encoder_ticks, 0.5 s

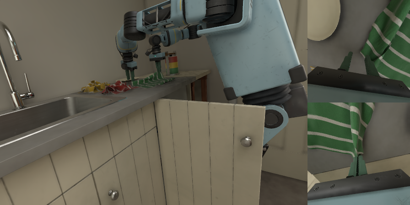R joints 111 31 -97 85 89 -88 -34, 548 -184 974, 1 -9 -100, 100 -4 1, 3. L joints 110 4 -105 50 100 -64 -58, 653 21 949, 19 -18 -96, -96 18 -22, 38. Torso joints 466. Base. Camera -90 838 1064, 56 -79 -26, -83 -55 -12
3309,2398,941,3016,3061,1050,1666,3,3294,2097,853,2612,3189,1321,1393,38,466,0,0,2048

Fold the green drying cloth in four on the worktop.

3308,2398,941,3015,3061,1050,1666,0,3289,2084,895,2547,3265,1182,1355,41,466,0,0,2048
